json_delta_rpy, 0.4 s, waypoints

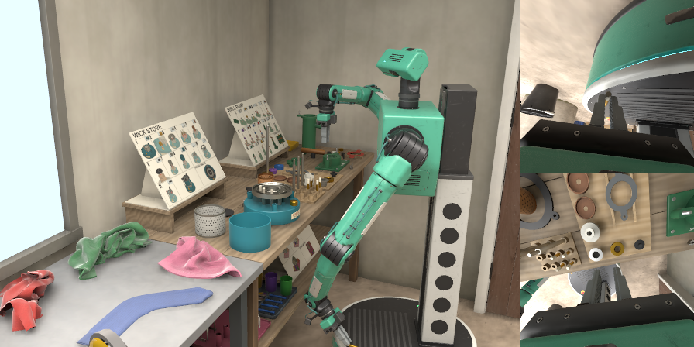R 363 -332 989, -1 1 -100, -29 -96 -1, 22. L 228 154 301, -63 24 -74, -35 -94 -1, 9. Base. Camera 256 2037 1570, 16 -94 -30, -99 -17 0

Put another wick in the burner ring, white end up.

{"right": {"position": {"x": 0.1, "y": 0.1, "z": 0.1}}, "left": {"position": {"x": -14.7, "y": 77.4, "z": 113.5}, "rotation": {"roll": -2.0, "pitch": -9.0, "yaw": 2.9}, "grip": 0.06}}
